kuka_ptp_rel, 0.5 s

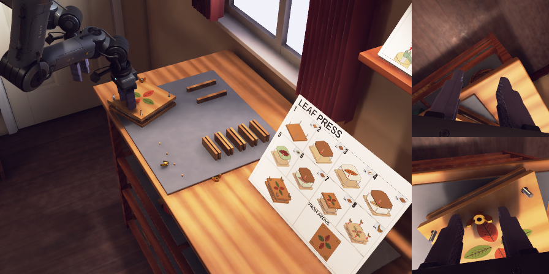R joints -22 -7 -39 95 58 -66 -31, 230 -19 69, 8 4 -100, -16 99 3, 48. L joints -37 28 -42 122 28 -76 -20, 118 152 109, 0 0 -100, 65 76 0, 46. Torso joints 765. Base. Camera -77 -1310 1024, 32 69 -65, 91 -42 1

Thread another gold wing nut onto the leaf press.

R: PTP_REL {A1 3.64, A2 -0.04, A3 -1.97, A4 -2.90, A5 6.12, A6 -3.93, A7 -1.95}
L: PTP_REL {A1 0.00, A2 -0.05, A3 0.14, A4 0.02, A5 -0.07, A6 -0.04, A7 -0.06}
